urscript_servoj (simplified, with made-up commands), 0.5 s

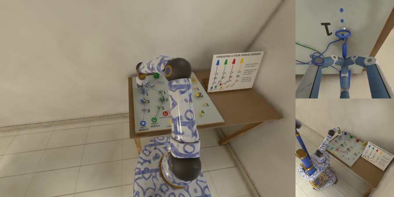R joints 4 45 26 85 -36 38 -22, 665 117 815, 34 1 -94, 47 86 17, 0, tips 0 -8 133, 7 3 134, -6 3 133. Torso joints 438. Base. Head -6 51. Camera 15 143 1456, 62 -7 -78, -11 -99 0
servoj([0.0746, 0.7924, 0.4472, 1.4834, -0.6341, 0.6605, -0.3884])
rq_move(255)
set_thumb([0.000, -0.008, 0.133])
set_index([0.007, 0.003, 0.134])
set_middle([-0.006, 0.003, 0.133])
set_torso([0.438])
set_base([0.000, 0.000, 0.0000])
set_head([-0.1133, 0.8974])

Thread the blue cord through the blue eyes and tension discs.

servoj([0.0752, 0.7653, 0.4397, 1.5428, -0.6369, 0.6323, -0.3665])
set_thumb([0.000, -0.004, 0.131])
set_index([0.001, 0.001, 0.131])
set_middle([-0.001, 0.001, 0.130])
set_head([-0.1115, 0.8973])
